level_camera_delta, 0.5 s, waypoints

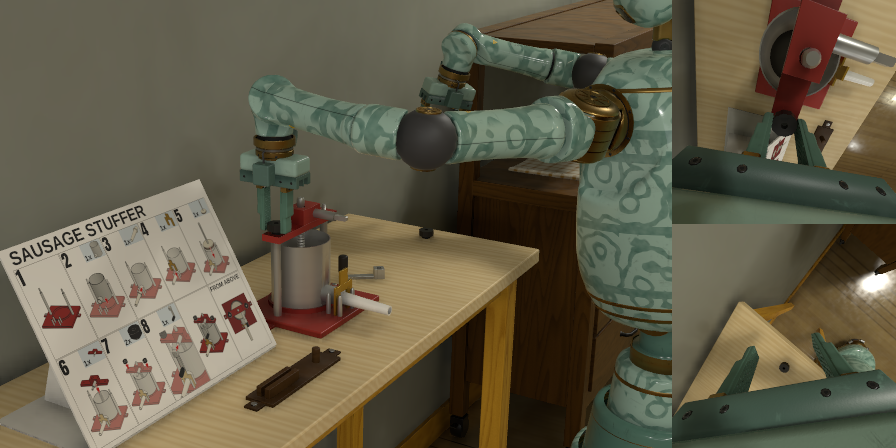R 224 532 2274, -25 96 8, 92 21 34, 71. L -100 548 1670, 0 100 -1, 88 0 -48, 30. Base. Camera 727, 0 31 95, 100 0 0

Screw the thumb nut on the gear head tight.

R500500501 L499501502501605500470 B500500500
